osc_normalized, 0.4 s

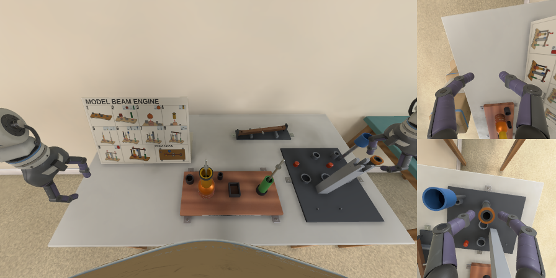R 356 -558 946, 2 -22 -98, -100 -10 0, 42, tips 0 -30 146, 0 29 147. L 268 372 952, 0 0 -100, 100 -8 0, 47, tips 0 32 146, 0 -31 147. Base. Head 0 52. Camera 95 -1 1385, 62 0 -79, 0 -100 0

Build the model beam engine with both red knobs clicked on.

[0.000, -0.001, -0.002, 0.000, 0.000, 0.000, 0.50, 0.000, 0.040, 0.001, 0.000, -0.036, 0.000, 0.000, 0.000, 0.000, 0.000, 0.000, 0.000, 0.26, 0.000, 0.000, 0.000, 0.000, 0.000, 0.000, 0.000, 0.000, 0.000, 0.000, 0.000]
